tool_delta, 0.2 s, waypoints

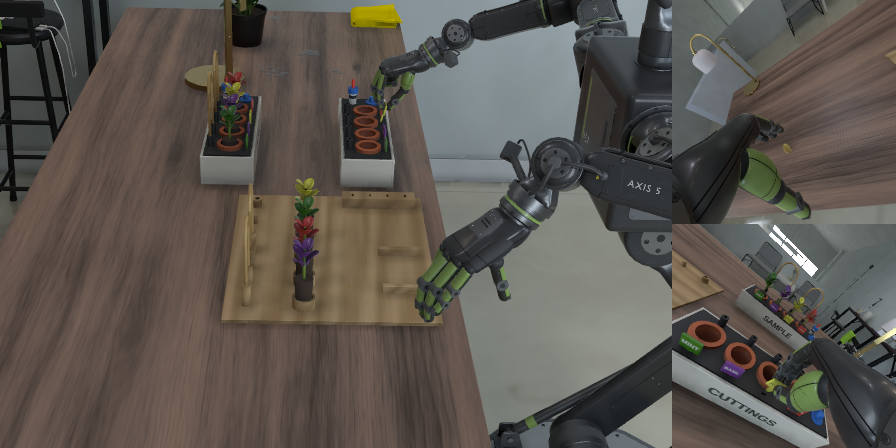R 139 890 2152, -26 97 0, -97 -26 -1, 0, tips 15 40 124, 23 55 125, 7 55 125, -10 42 56, -22 42 51. L 193 749 1144, -1 100 0, 96 1 28, 96, tips 15 12 123, 21 -106 124, 4 -106 125, -13 -107 122, -28 -104 102. Base. Camera 1008, 1 49 87, 100 -3 0

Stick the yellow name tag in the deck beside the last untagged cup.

R501500500502500500500t501510497i500495498m499496498r500500500l501499501 L500500500500500501500 B500500500
